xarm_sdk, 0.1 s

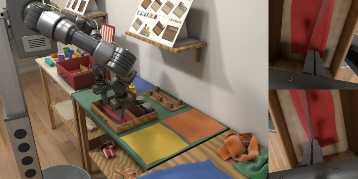R 403 -252 64, 5 21 -98, 99 14 8, 2. L 374 -66 64, 8 -7 -99, -99 -15 -7, 2. Base. Camera -45 -1450 842, 36 82 -44, 91 -42 -3
right.set_servo_cartesian([402.7, -252.3, 64.0, 175.3, -11.3, 99.0])
right.set_gripper_position(15)
left.set_servo_cartesian([373.6, -65.7, 63.6, -175.9, -4.7, -82.0])
left.set_gripper_position(15)
base.move(0.0, 0.0, 0.0)

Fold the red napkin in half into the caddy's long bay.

right.set_servo_cartesian([391.8, -254.3, 54.6, 174.9, -11.5, 99.0])
right.set_gripper_position(9)
left.set_servo_cartesian([363.7, -67.4, 54.3, -175.4, -4.9, -82.0])
left.set_gripper_position(4)
